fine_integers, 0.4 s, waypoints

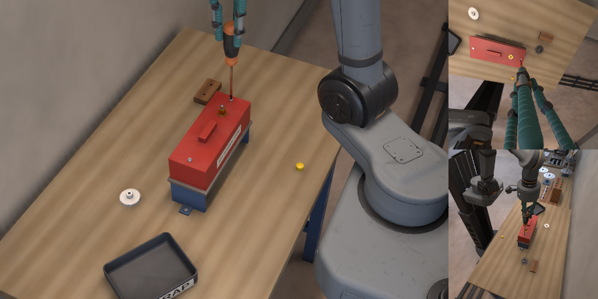R 469 -203 316, 0 0 -100, 84 -55 0, 31. Base. Camera 70 694 1059, 28 -61 -74, -91 -42 0
46935,-20313,31552,27652,14907,19,3118,0,0,0

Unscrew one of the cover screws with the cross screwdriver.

47077,-20601,31534,31416,629,13,1969,0,3,1
